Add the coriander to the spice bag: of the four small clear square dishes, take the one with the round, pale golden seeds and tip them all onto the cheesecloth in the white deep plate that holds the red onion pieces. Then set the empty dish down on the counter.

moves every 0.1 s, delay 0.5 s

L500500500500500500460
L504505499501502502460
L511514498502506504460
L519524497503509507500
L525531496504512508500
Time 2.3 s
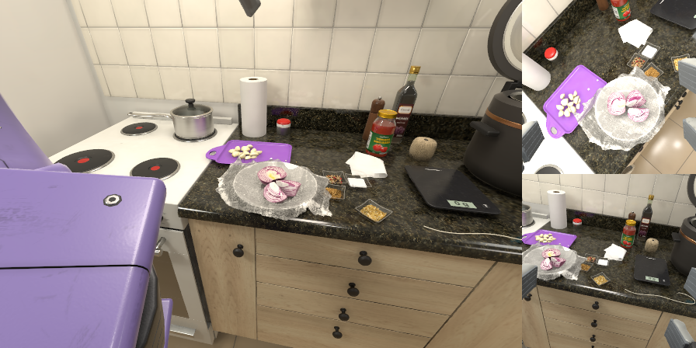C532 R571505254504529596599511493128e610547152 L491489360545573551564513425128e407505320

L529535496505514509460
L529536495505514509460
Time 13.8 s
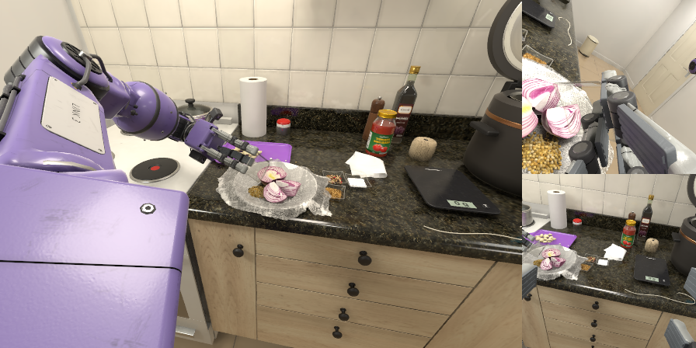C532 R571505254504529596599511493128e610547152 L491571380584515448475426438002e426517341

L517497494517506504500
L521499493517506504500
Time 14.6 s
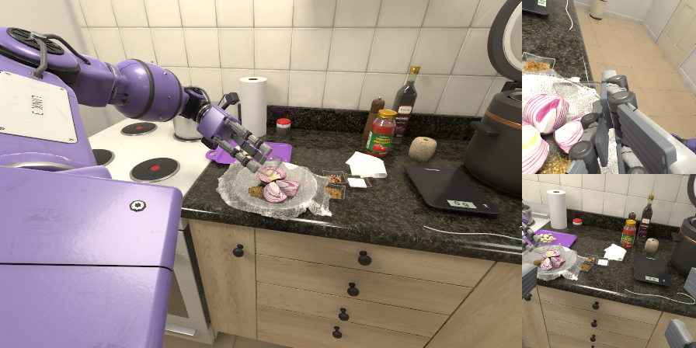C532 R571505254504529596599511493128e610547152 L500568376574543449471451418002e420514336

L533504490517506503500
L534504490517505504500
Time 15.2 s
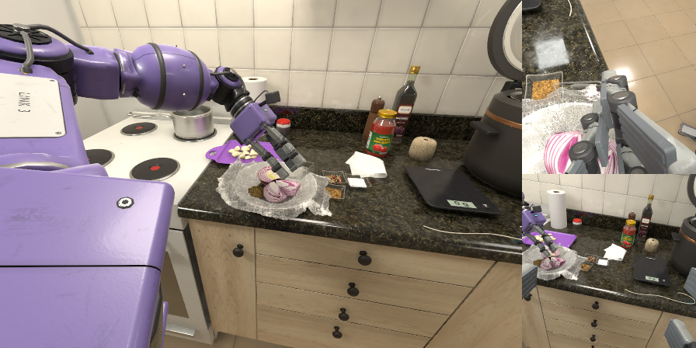C532 R571505254504529596599511493128e610547152 L520570370563566461463481409002e421513337

L531504490516505504500
L530504491516505503500
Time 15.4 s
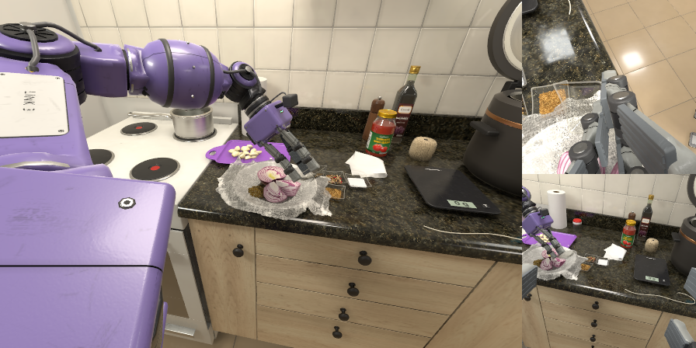C532 R571505254504529596599511493128e610547152 L528571368560573467460492409002e424513338

L528505491517506503500
L526507492517506504500
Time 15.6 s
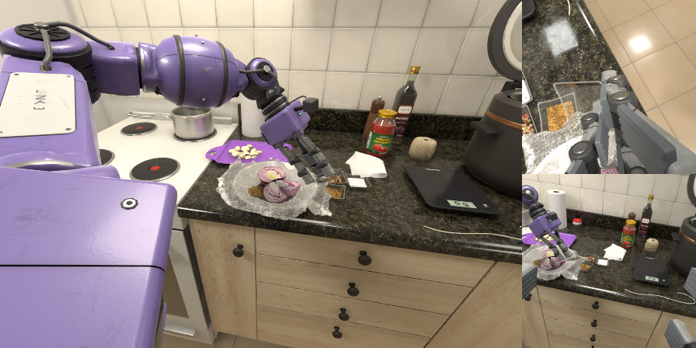C532 R571505254504529596599511493128e610547152 L536572365556579474456502410002e428513341

L523510493517505504500
L520515494517505504500e525502508
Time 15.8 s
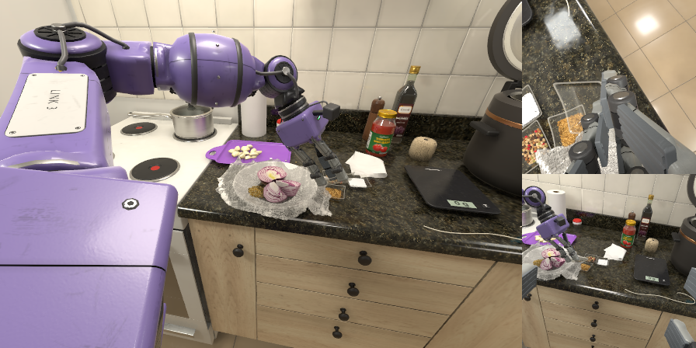C532 R571505254504529596599511493128e610547152 L543573363552584482451512414002e432513343

L517519494517506504500
L514522495517506504500
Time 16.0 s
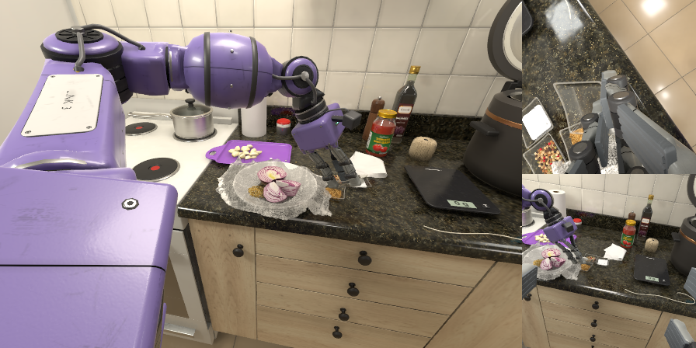C532 R571505254504529596599511493128e610547152 L550574361549587491447521418002e438514346

L510526497516505504500
L506527498512504503500
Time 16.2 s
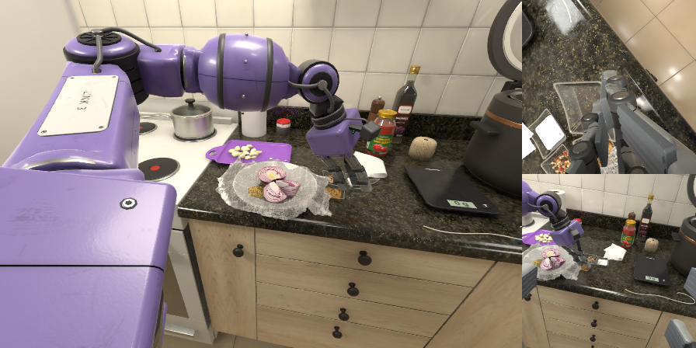C532 R571505254504529596599511493128e610547152 L556576359546589500443530424002e443515349

L502527498508503502500
L500520499
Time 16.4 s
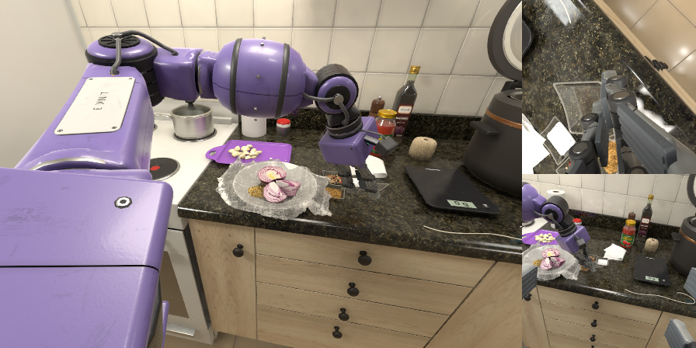C532 R571505254504529596599511493128e610547152 L560579358544589510439538430002e449516351

L499513500
L499507500
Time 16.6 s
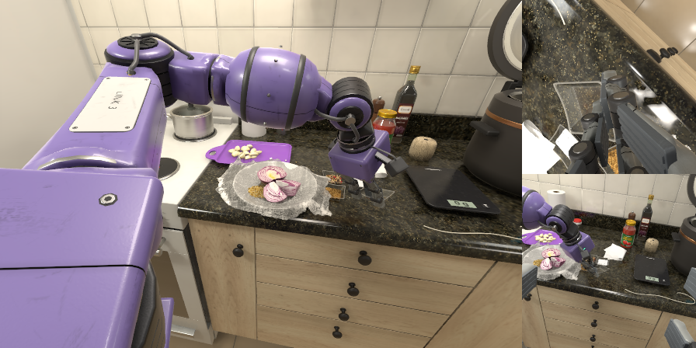C532 R571505254504529596599511493128e610547152 L563584357541589520435544439002e455517352

L499505500
L500502500
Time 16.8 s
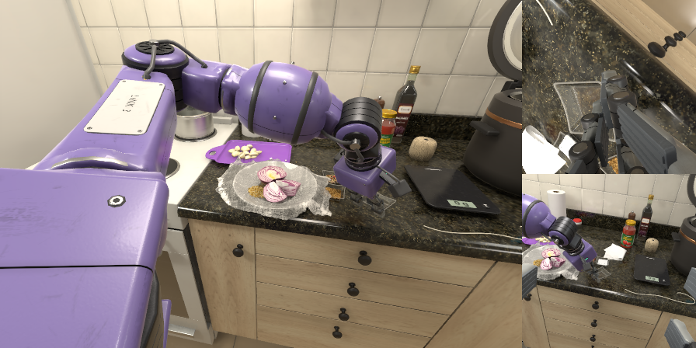C532 R571505254504529596599511493128e610546152 L565590356540588527432548445002e459519353

hold
hold
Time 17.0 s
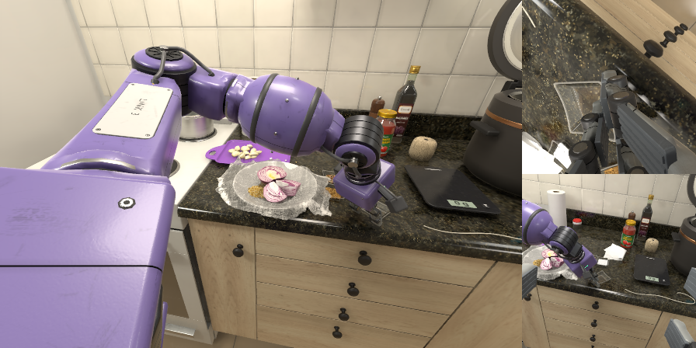C532 R571505254504529596599511493128e610547152 L565595356540587530430550448002e460521354

L500501500500500500510
L500501500500500500507
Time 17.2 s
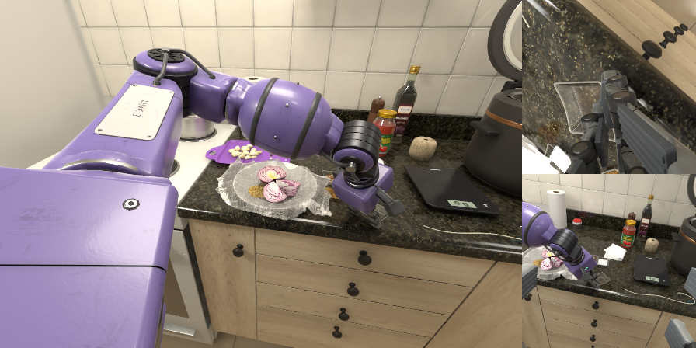C532 R571505254504529596599511493128e610547152 L565596356540587530431550448002e460521354

hold
hold
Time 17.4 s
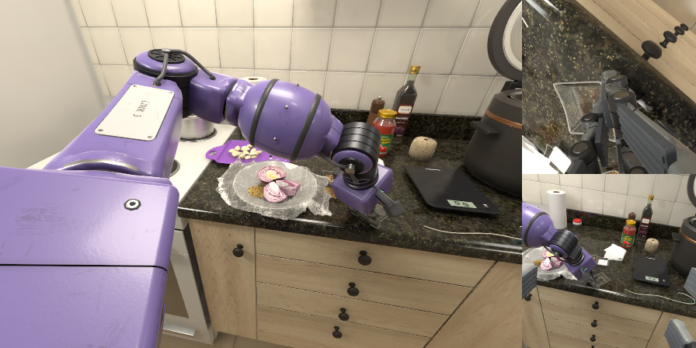C532 R571505254504529596599511493128e610547152 L565597356540587530431550448002e461521354

hold
hold
L498497499
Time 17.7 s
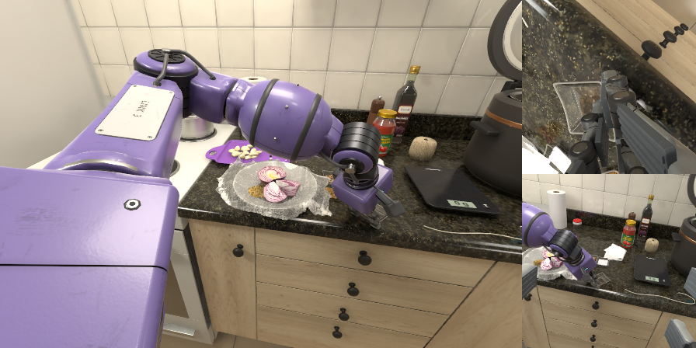C532 R571505254504529596599511493128e610547152 L565597356540587530431550448002e461521354

L495490496
L490478493
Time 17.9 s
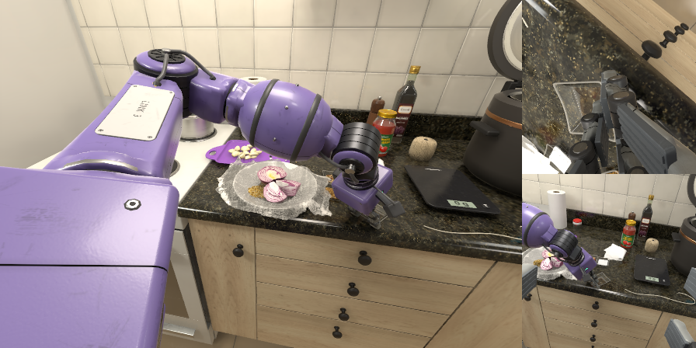C532 R571505254504529596599511493128e610547152 L565597356540587530431550448002e461521354

L485466489
L482461486
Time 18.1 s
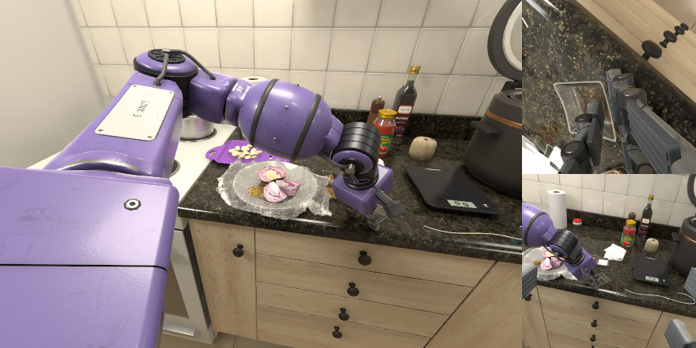C532 R571505254504529596599511493128e610547152 L565597356540587530431550448013e461521354

L482460486
L487470490
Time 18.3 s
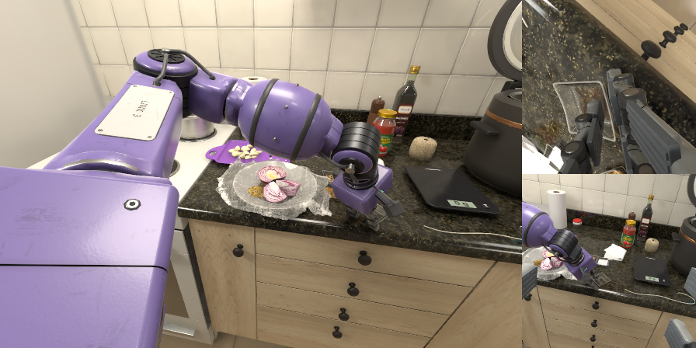C532 R571505254504529596599511493128e610547152 L565596356540587530431550448013e460521354

L494487496
hold
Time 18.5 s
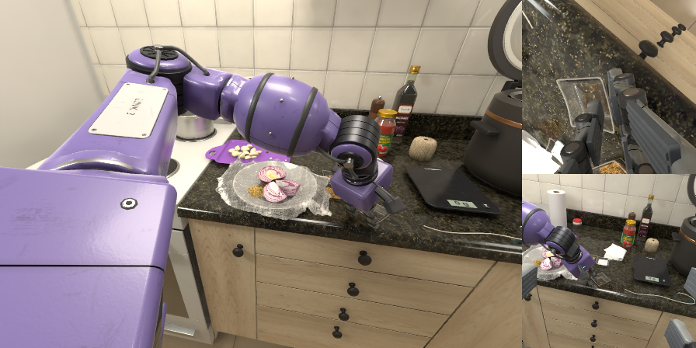C532 R571505254504529596599511493128e610547152 L563592354540587530431550448013e457519353

hold
hold
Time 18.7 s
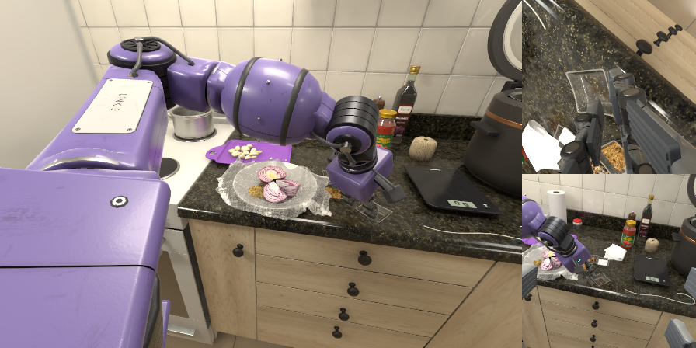C532 R571505254504529596599511493128e610547152 L559583351540587530431550448013e453517352

hold
hold
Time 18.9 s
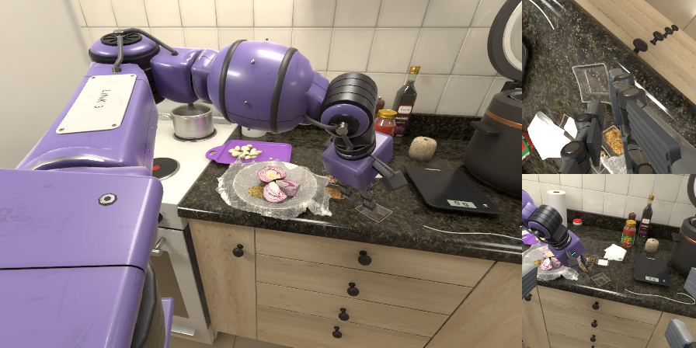C532 R571505254504529596599511493128e610547152 L555576349540586530431550448013e449515350

hold
hold
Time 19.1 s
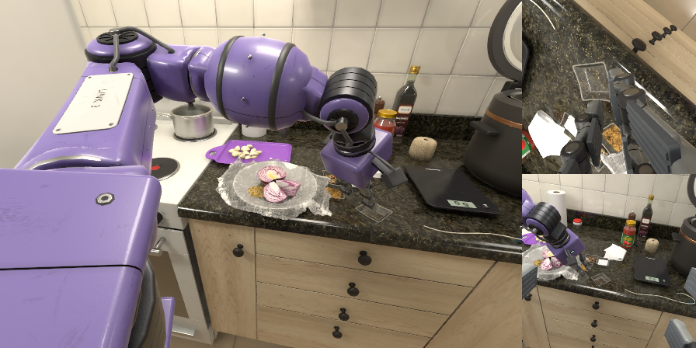C532 R571505254504529596599511493128e610547152 L555575349540587530431550448013e448515350

hold
hold
